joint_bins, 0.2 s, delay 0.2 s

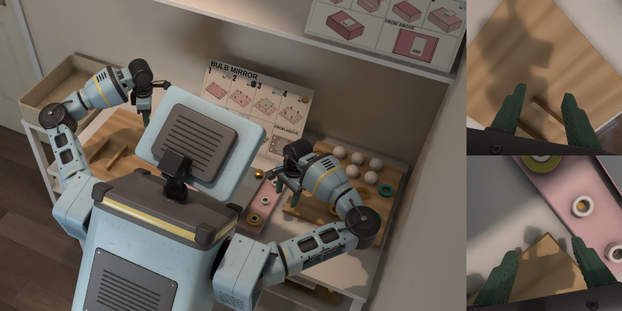R joints 133 50 -91 110 -77 94 89, 475 -224 89, -10 4 -99, 47 88 -1, 63. L joints 136 56 -81 97 99 -107 -18, 524 337 173, 1 0 -100, -87 -49 -1, 43. Torso joints 285. Base. Camera -596 -493 1470, 62 27 -74, 42 -91 2

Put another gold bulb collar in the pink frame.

126 131 129 96 126 144 69 147 128 128 128 128 128 128 128 99 128 128 128 128
